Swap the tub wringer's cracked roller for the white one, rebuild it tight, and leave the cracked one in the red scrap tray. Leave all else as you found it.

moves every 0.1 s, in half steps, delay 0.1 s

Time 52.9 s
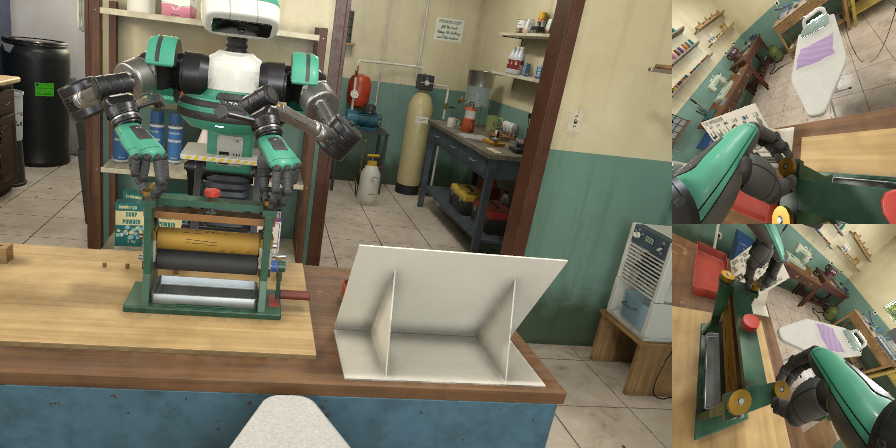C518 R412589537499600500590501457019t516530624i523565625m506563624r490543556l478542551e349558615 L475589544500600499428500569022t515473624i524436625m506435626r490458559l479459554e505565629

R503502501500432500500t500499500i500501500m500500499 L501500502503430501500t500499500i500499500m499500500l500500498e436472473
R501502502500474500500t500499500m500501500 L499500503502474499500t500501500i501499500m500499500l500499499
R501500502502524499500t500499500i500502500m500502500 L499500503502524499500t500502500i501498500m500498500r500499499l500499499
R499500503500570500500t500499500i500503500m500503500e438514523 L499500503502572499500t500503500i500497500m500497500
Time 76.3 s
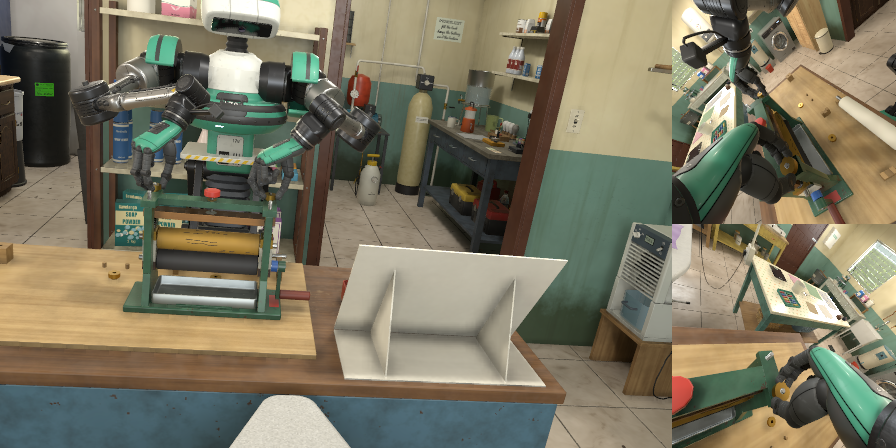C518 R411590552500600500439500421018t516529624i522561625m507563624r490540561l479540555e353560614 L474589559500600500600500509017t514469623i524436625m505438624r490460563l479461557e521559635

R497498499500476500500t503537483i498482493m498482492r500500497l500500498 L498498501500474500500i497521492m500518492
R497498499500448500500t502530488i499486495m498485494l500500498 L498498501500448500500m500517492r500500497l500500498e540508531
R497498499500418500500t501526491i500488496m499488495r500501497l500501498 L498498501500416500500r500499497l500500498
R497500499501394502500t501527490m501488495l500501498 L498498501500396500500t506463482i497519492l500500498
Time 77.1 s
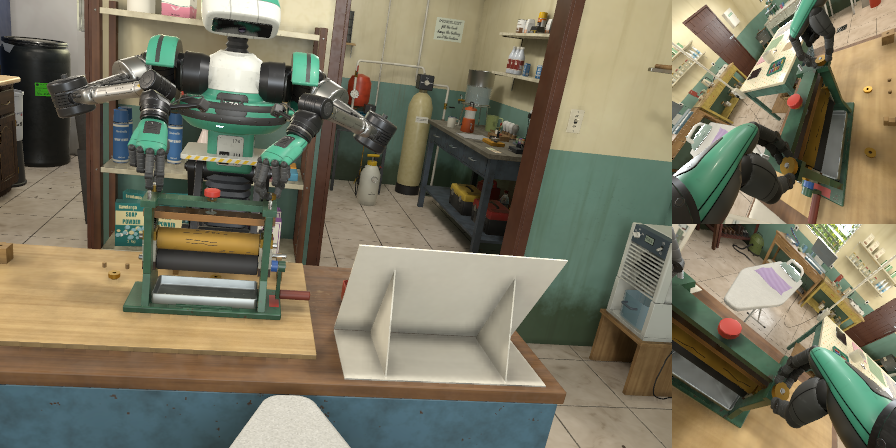C518 R411589553499600501545501411018t516528624i524561625m506562625r490542556l478542551e333558623 L474589559500600500535500593017t513470623i524437625m506438624r490459557l478459552e534561646

R495502496500386500500r499502499 L494500499500386500500i497517494m499514494r499498499
R495502496502388499500 L496500498502386499500e447500454
R497502495502396499500t501526491i498489496m500488495 L495500496502396499500
R497502495502408499500 L495500496502408499500t506469487i498517494
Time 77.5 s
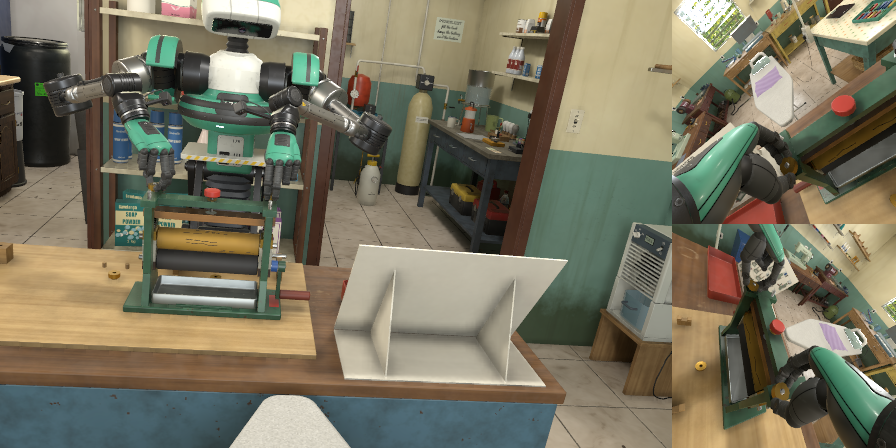C518 R411589553499600501591501458018t516528624i524561625m506562625r490543556l478542551e336558621 L474589560499600500469500595018t514470624i523436625m506438624r490457556l478458551e525562639

R497502495500420500500 L497500495501420497500m500513494
R498502497500430500500 L497500495502430499500
R498502497500452500500 L497500495502452499500t506469487i498516494
hold
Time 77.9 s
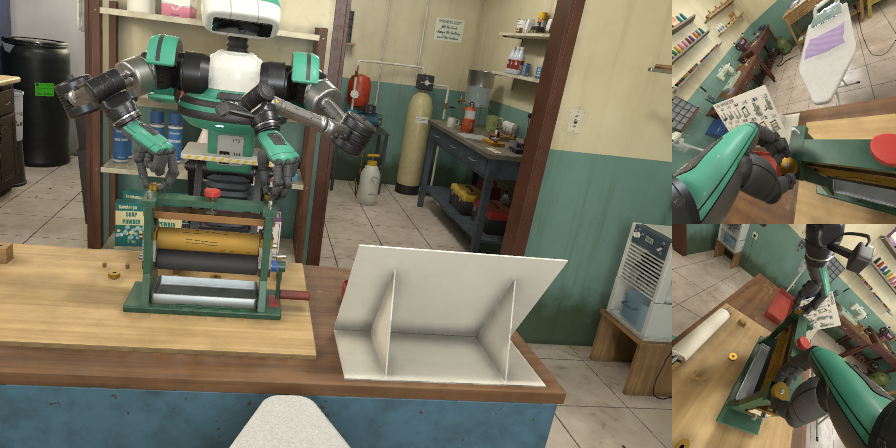C518 R411589553500600500600500510018t516528624i524561625m507562625r490543556l478542551e346557616 L474589560499600499425500566018t514470624i524437625m506438624r489457556l478458551e515563633

R499502496500494500500t500527490
Lt507470488i497515495m499512495
L497500495502500499500
hold
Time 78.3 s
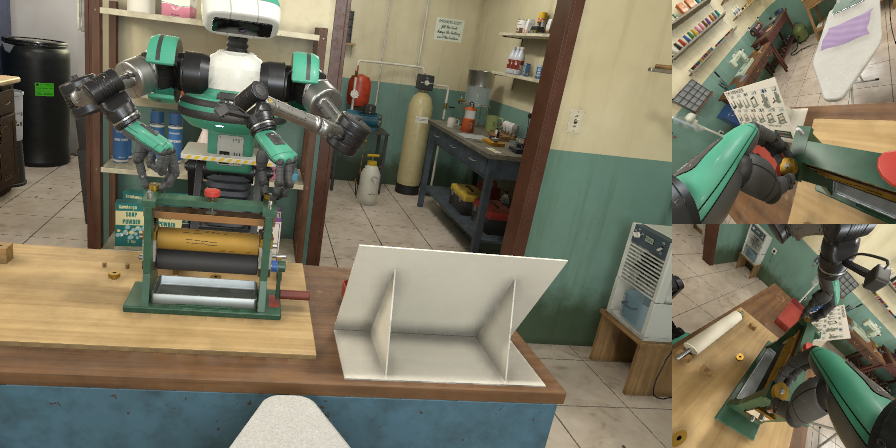C518 R411589553500600500599500515018t516528624i524561625m507562625r490543556l478542551e347557615 L474589560500600500422500563018t514470624i523436625m505438624r489457556l478458551e514563632

hold
L501500497500500500500
hold
hold
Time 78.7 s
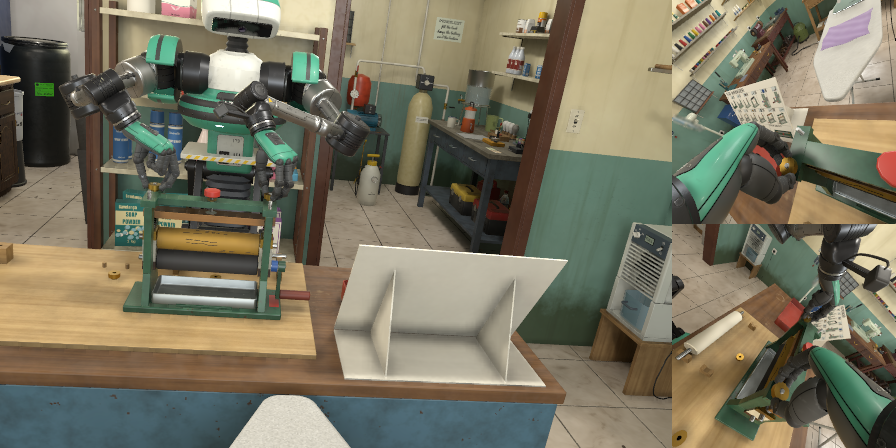C518 R411589553500600500599500515018t516528624i524561625m507562625r490543556l478542551e347557615 L474589560500600499422500563018t515470624i523436625m505439624r489457556l478458551e514563632

hold
Rt499520494i498492497m499491496 Lt504479493i499511496m500508497
R498502497t500506499i499498499m500497499 L497500495t501494498i500503499m500502499
Rt500499500i500501500m500501500 Lt500501500i500499500m500499500
Rt500499500i500501500m500501500 Lt500501500i500499500m500499500
R498504497t500499500i500501500m500502500 Lt500501500i500498500m500498500
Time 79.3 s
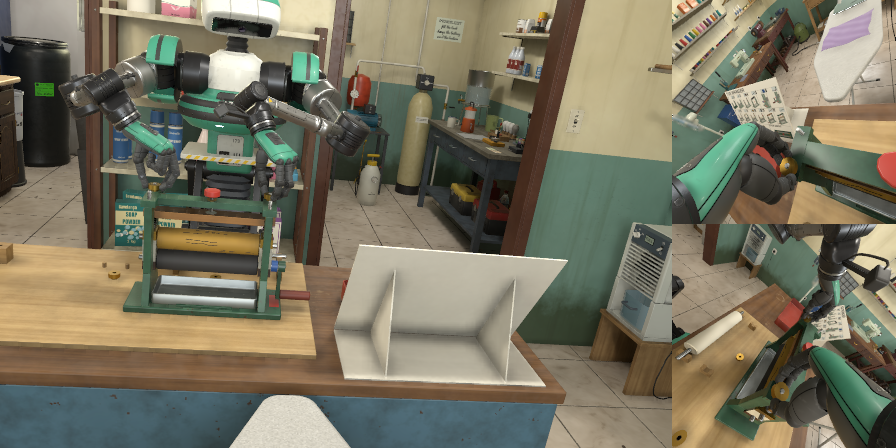C518 R411589553500600500599500515022t516526625i524563625m507564625r490543556l478542551e347557615 L474589559500600499422500562021t514473624i523435625m505437624r489457556l478458551e514563632

Rt500498500i500502500m500502500 Lt501501500i500497500m500498500
Rt500496500i500504500m500504500 Lt501503500i500497500m500496500
Rt500497500m500503500
hold
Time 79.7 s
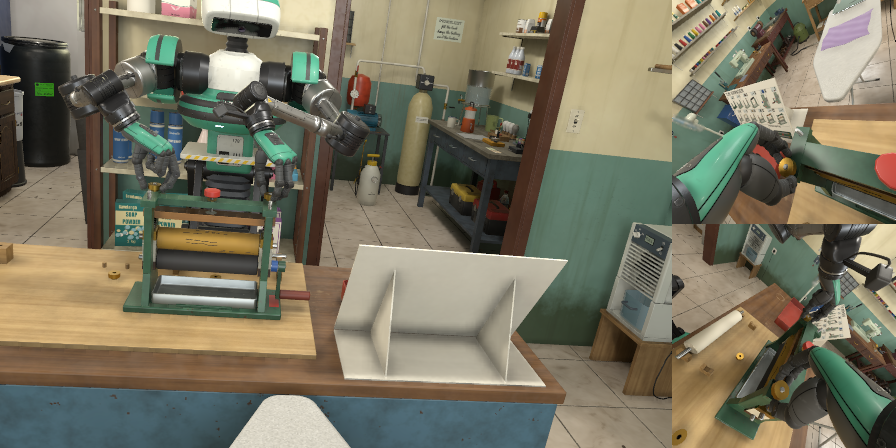C518 R410590552500600500599500515028t516523625i524567625m507567625r490543556l478542551e347557615 L473589559500600499422500563027t515475624i523432625m505434625r489457556l478458551e514563632

Rt499501500i500501500r500498502l501498502 Lr500501502l500500503
R501498502500506500500t499498500i500504500m500504500r500497504l500499503 L501500502502506499500t500503500i500496500m501495500r500502506l501502505
R500498500500528500500t499497500i500505500m500505500r500498507l501498506 L501500502500528500500t500504500r500501504l500501503
R498498501500556500500 L500500500500556500500i500496500r501503504l501502505
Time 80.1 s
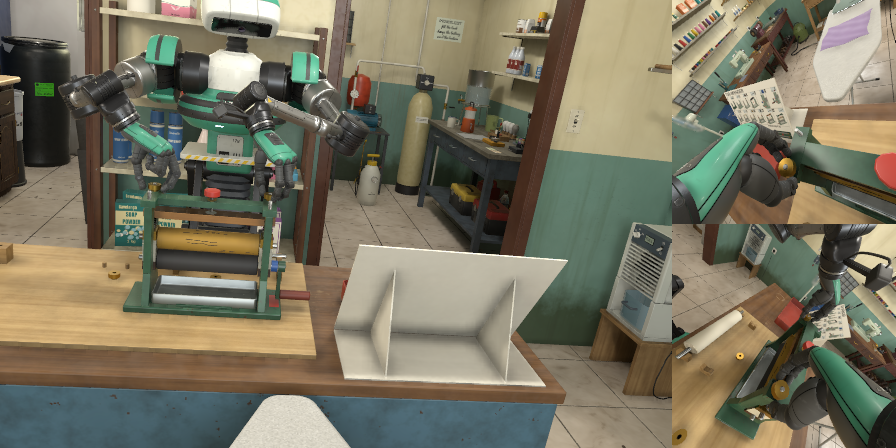C518 R411590552500600500599500512033t516522625i524570625m507570625r490541559l478541553e345557616 L473589559500600500424500565033t515477624i523429625m506430625r490459560l478460555e515563633

R498498501500586500500l500500503 L501498502500586500500r501502504
R499498503499606498500r500500502l500500502 L499498503500606500500e575494551
R501498502499614498500r500500502 L502498503498614501500r500500502l500500502
R502498503499614498500r500500502 L501498502498616501500l500500501
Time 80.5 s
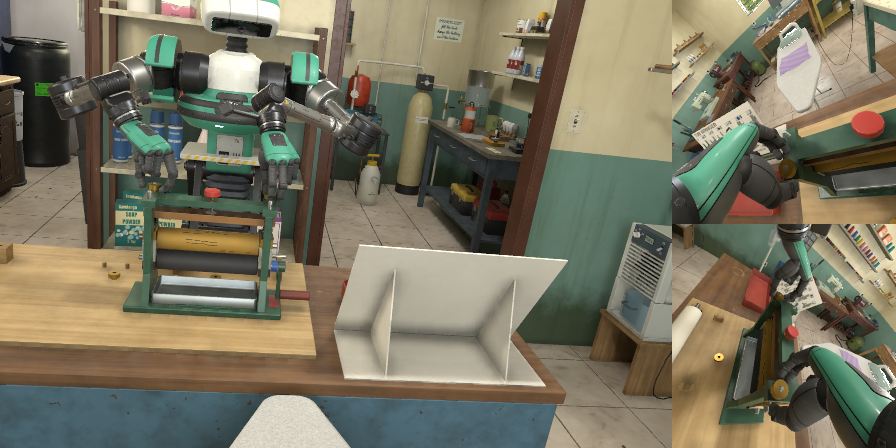C518 R410590552499600500588501453038t515520625i524573625m507573625r490541564l478540558e333559623 L473589559501600501474500597038t514480624i523427625m506428625r491461564l479461559e528562641

R503498501499614498500r500500502l501500501 L501498502498616501500r499499501
R502498499499618498500t500504500i499497500m499497500 L502498499499618503500t501498500i500502500m500501500r500499501
R503498498499620498500t500506500i499495500m499495500e540498473 L501500497499620503500t501496500i500504500m500504500r500499501
R501498497497618499500i500495500m500495500 L502500496499618503500i500504500
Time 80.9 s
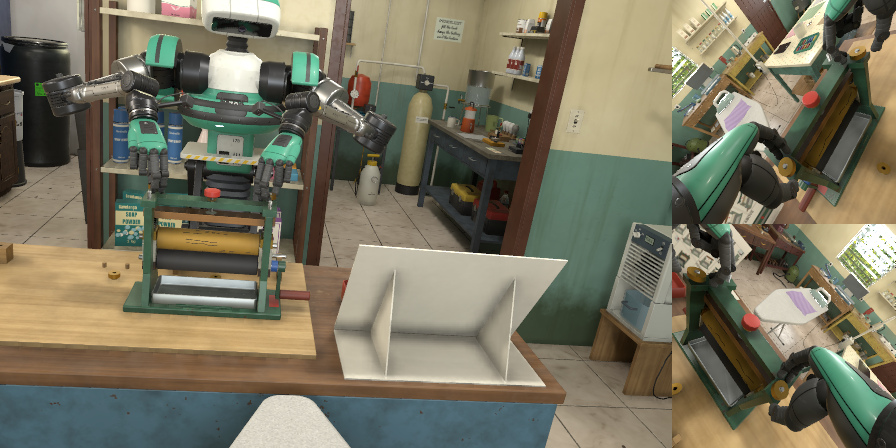C518 R410590553500600501528501404034t515522625i524571625m506571625r490541566l479539559e335559622 L473589560501600501552499586036t515479624i523428625m506428625r490460565l479461560e533561645

R501500497498606501500t500505500i500495500m500495500 L501498497498606501500t500496500i500504500m500504500
R500498500500592500500t500501500i500499500m500499500 L499498498499590503500i500504500m500504500
R501498502501578502500t500506498i500498499m500498499r500500499l500500499 L498498501500576500500t500497500i500504500
R498500501501562502500t501513496i499495498m500495498r500500497l500500497e556496479 L498500501500562500500t500497500i500503500m500503500
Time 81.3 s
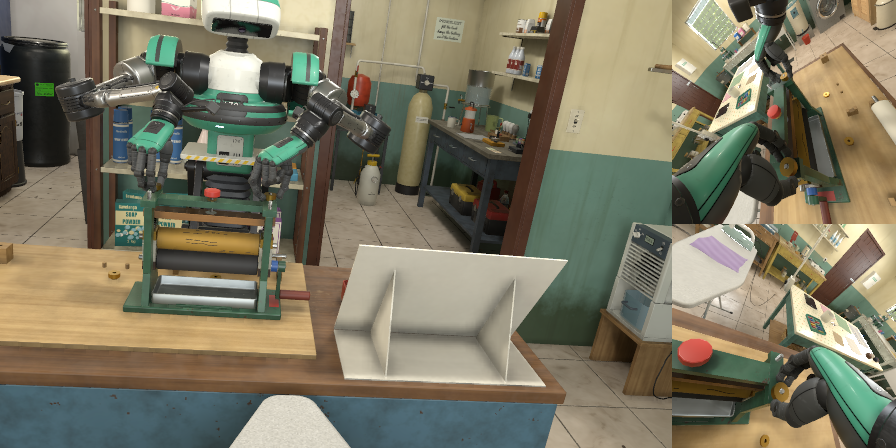C518 R411589552502600499460500408025t515526625i524566625m506567625r490541566l479539559e348560616 L474589559500600500594500533026t515475624i523433625m506434625r490460566l479461560e525560638

R500500500501516502500t502520494i499492498m500492497 L500498500500516500500t500497500
R499498498501466502500r500500497l501500497 L500500500500466500500t500498500m500499500
R497498499502422503500t503518495i499493499m500494498r500500497 L500500500500420500500t500491498i500504499m500502499r500500498l500500498
R497498499502396503500i499493498l501501498 L498498501500394500500t501485496i499508498m500506498r500500497l501500497e558504550
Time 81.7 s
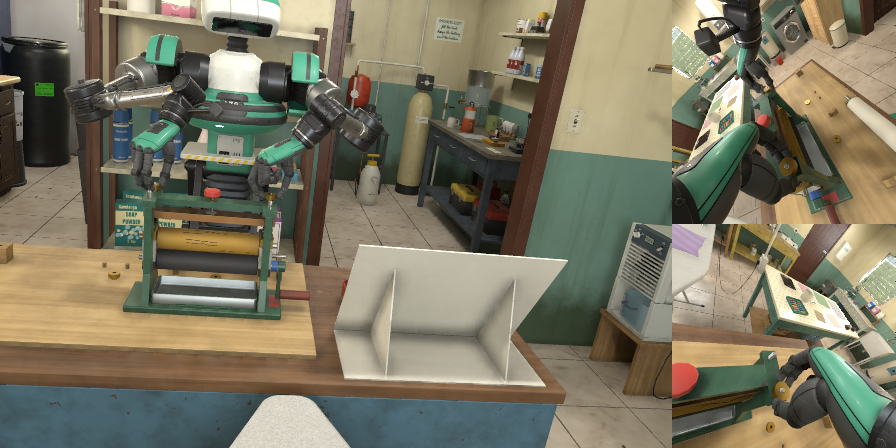C518 R411590553500600500467500406020t514529624i523564625m506564624r490540562l479540556e345559617 L474589559500600500592499540022t515473624i524436625m506435625r490460565l479461559e527561640

R499500498501382502500r500500497l500500498 L498498501500384500500t502482494i499509497m500508497r500500497
R499500498501378502500l500500498 L498498501500382500500t503482495i498510497m500510497r500500497l501499497
R499500498500380500500r500501497l500500498e453490527 L497498499499382503500r500500497
R498502497502384499500 L499498498498384501500r500500497l500500498
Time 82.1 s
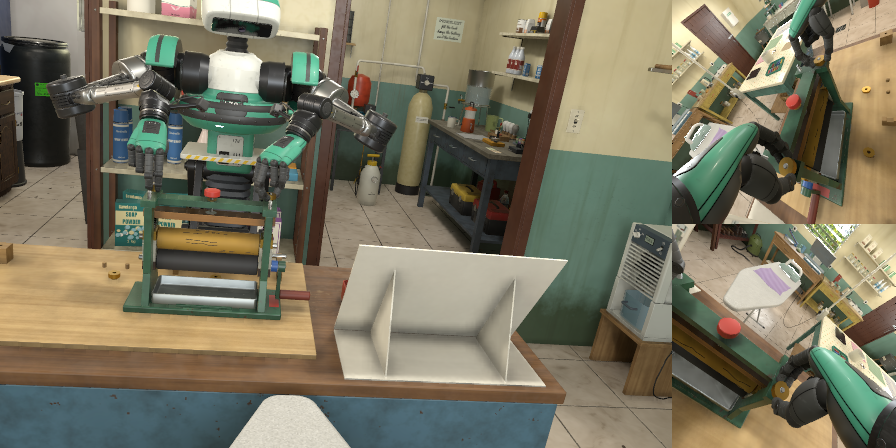C518 R411590553499600500536501407019t515529624i523564625m506563624r490540559l479540553e333558623 L474589559501600501545499590019t514471624i523437625m506436625r490460562l479460556e534560646

R498502497502386499500 L499498498500386500500t503485496i499508498m499509497r500500497l500500498
R499502498500386500500t501517495r500501498l500501499 L499498498500386500500t503488497i499506499m499506498l500500498
R499502498500394500500 L499500498500396500500t503490498i499505499r500499497l500499498
R499502498502406499500t500515495i499493498m500496498 L499500498502408499500t502492498i499504498m500504498r500499498
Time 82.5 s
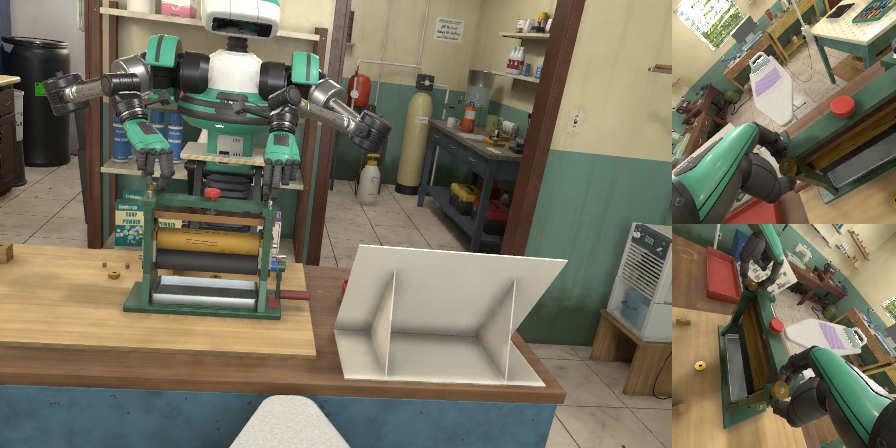C518 R411589553499600500591501458019t515529624i523564625m506563624r490542557l478541552e336558621 L474589559499600499469500595020t515471624i523437625m506436625r491460558l479460553e525562639

R501502497502418499500t500506498i500497499m500498499r500500501 L500500500503420498500t501496499i500502499m500502499r499500500
R502502499502430499500t500499500i499500500m500500501l500499501 L500500500503430498500t500499500i500499500m500499500r500501502l500501501e444494463
R500502500500472500500t500499500i500501500m500501500 L500500500502472499500t500501500i500499500m500499500
R500502500500522500500t499498500i500502500m500502500 L500500500502524499500t500501500i500498500m500498500
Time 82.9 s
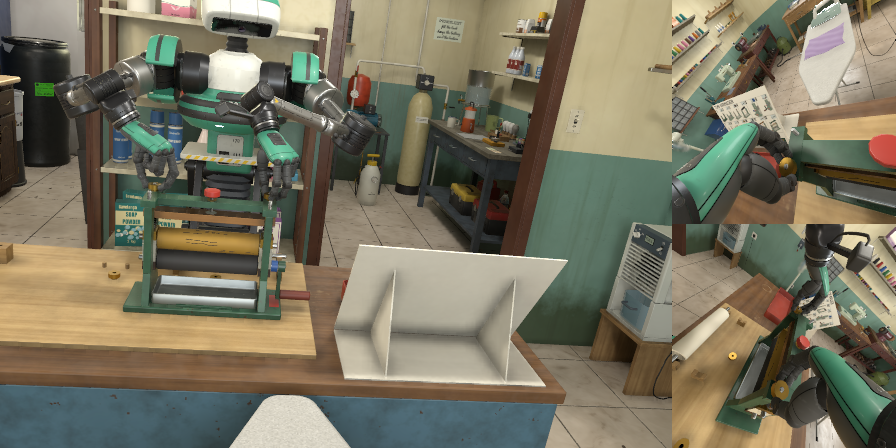C518 R411589552500600500600500508022t516528624i523566625m506564625r490542557l478540552e345557616 L473589559500600499426500567022t514473624i523436625m506435625r490460559l478460553e516561633

R498500501500572500500t499498500i500502500m500503500 L501498502502572499500t500502500i500497500m500498500
R499496503500600500500t500495500i500504500m500505500r500499500e434500538 L499498503502602499500t500504499i500495500m500495500l500500501
R501496504499612498500t500494500i500505500m500506500r500500503l501499502 L501498504500614500500t500507499i500493500m500494500r500500503l500500502
R504496502498614497500i500505500r500500504l501498503 L502500503498616501500t500505500r500500504l501501503
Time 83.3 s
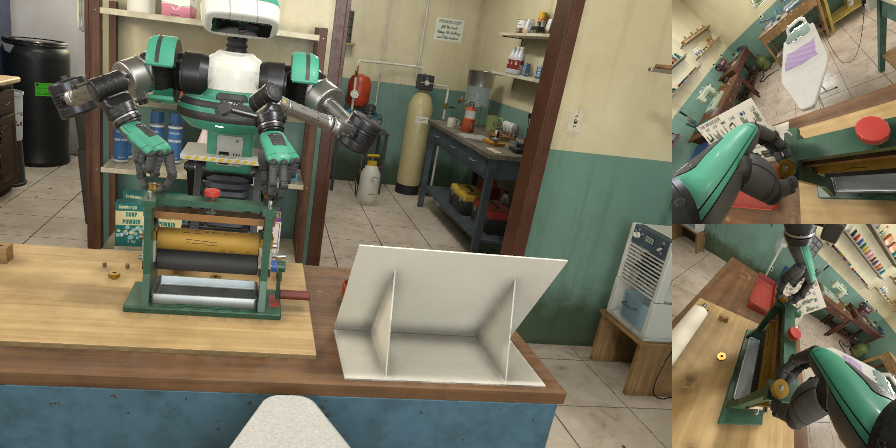C518 R410589552499600500587501450032t515523624i523570625m506570624r490541558l478540553e334557622 L473589559500600501478499598032t515478624i523430625m506430625r491460560l478461554e528561641

R503500501499616496500i500502501m500503501r500499503l501499505 L503500501498616501500m501497500
R502500499501618497500t500501501m500501501r500499506l500500505 L502502499500618500500t500499500i500501500m501500500r499500504l500500504
R501498497499620498500t500505501i500496501m500496501e536498475 L501498497500620500500t500494500i500504500m500504500
R502498499500620500500i500494499 L501500497499620503500t500495500i500504500
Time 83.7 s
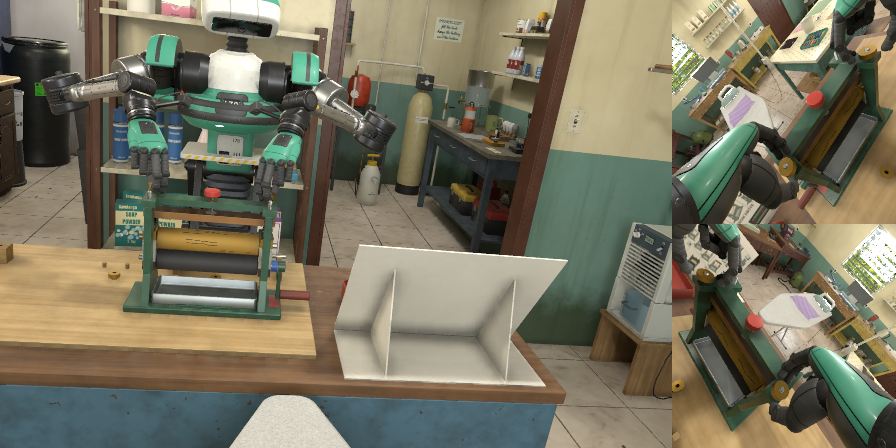C518 R410590552501600500524500403034t515523625i523572626m506571625r490540565l478539559e334557622 L473589559502600501555498584034t515478624i523429625m506429625r490460565l478461559e533561646

R502498499500610500500t500506500i500493500m500495500 L501498497499610503500t500496500i500504500m500504500
R502500499500596500500t500502499i500498499m500499499e570500465 L502498499499596503500t500497500i500504500m500504500
R500500500501582502500t500507498i500497499m500497499r500500499 L500498500499582503500t500497500i500504500m500504500
R498498501501570502500t501514496i500494498m500495498r500500497l501501498 L498500501501570502500t500497500
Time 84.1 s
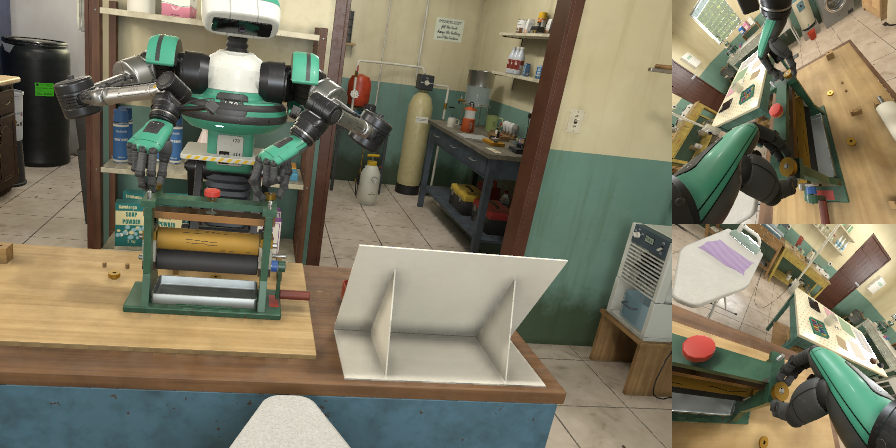C518 R411590552501600499458500409025t515527624i523566625m506567625r490540566l478539559e347558616 L474589559500600500595500531024t515474624i524434625m506434625r490460566l478461559e526560639

R498498501501532502500t502520494i499491498m499492497 L497498499500532500500t500501500i500501500m500499500
R499498498501482502500i499493498r500500497l501501497 L500498500500480500500t501495499i500503499m500502499e517496510
R497498499502432503500i499493498m500492497r500500497 L501498502500432500500t501487497i499506498m500506498r500500497l501500497
R497498499502402503500t503519495m500493498r500500497l500500498 L499498503500400500500t501484496i499508498m500507498
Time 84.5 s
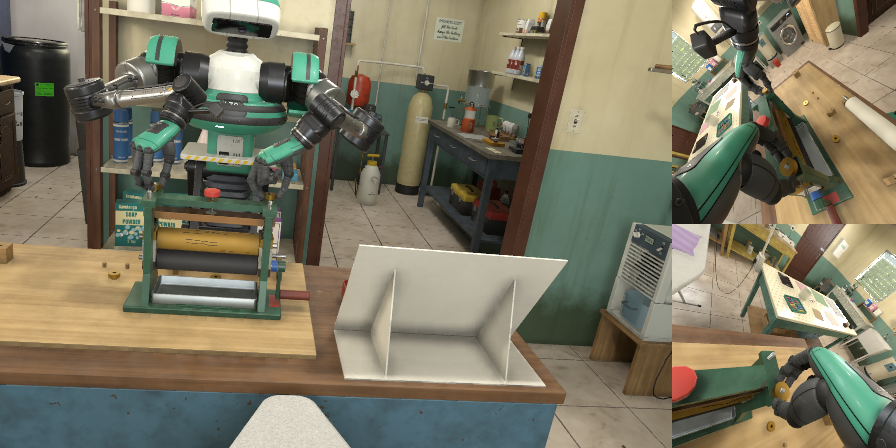C518 R411590552501600499455500411019t514529624i523562624m505564624r490540562l479540556e346558616 L474589559500600500596500528022t515472624i524435625m506436624r490460565l478461559e527559640

R497498499501386502500m500494498r500500497l500500498e418490539 L498500501500386500500t502484495i499509497m500506497r500500497
R497500499501384502500r500500497l500500498 L497500499500384500500t504485495m500507497r500500497l501499498
R496500498501384502500t501518495l500501498 L497500499498386501500t504484495i498511497m500509497l501499498
R498500497503386501500t499515495i499494498m500494498r500501498l500501498 L497498499498386501500r500500497l500499498
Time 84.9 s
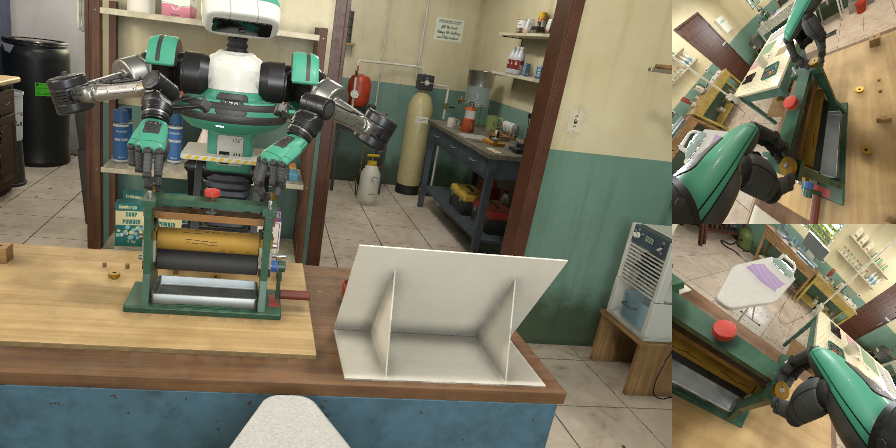C518 R411590553499600500528500404019t516530624i524563624m506564624r490540559l479540554e333556623 L474589559501600501551499586019t513470623i524436625m506437624r490460561l479460555e534559646

R498500497502386499500t499513496i499495499m500495499l500501498 L497498499498386501500t505483495r500499497l500500498
R498502497502386499500r499501498 L497500499500386500500
R498502497502390499500t498512496m500496498r499501499l500501499 L497498499500390500500t504487497i499508498m499506498r500499498l500499498
R499502496502400499500t498511497i499495499 L496500498500402500500t504489497i499507498m499505498r500499498e438498450
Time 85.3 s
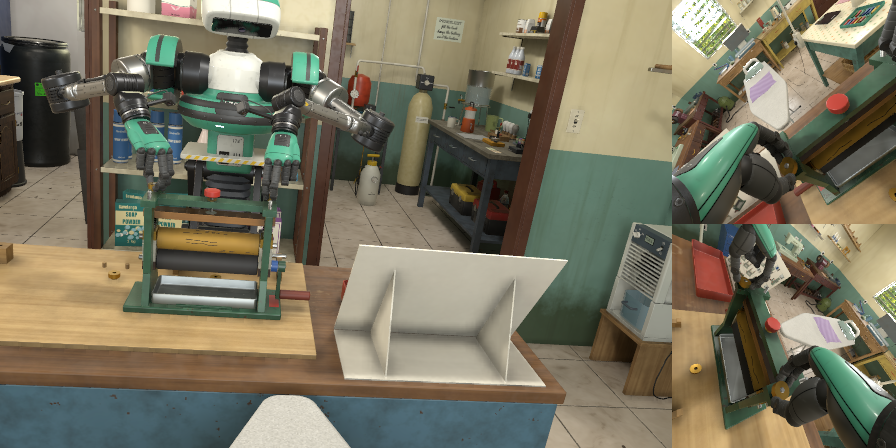C518 R411589553499600500587501451019t516530624i523564625m506564625r490541557l478541552e335557622 L474589559499600500476500597019t514470624i524436625m507437624r490459558l479460553e527560640

R501502497502414499500t499506498i500497499m500498499 L496500498502416499500t502493499i499504499m500503499r500500499
R501502497502424499500t500501500i500499500m500500501l500499500 L496500498502426499500t500499500i500501500m501500500r500500501l500501501
R501502497502452499500t500499500i500501500m500501501r500499500 L497500499502454499500t500500499i500499500m501499500l500501501
R499502498502502499500t500499500i500502500m500502500 L497500499501502497500t501501500i500498500m500499500r500500501
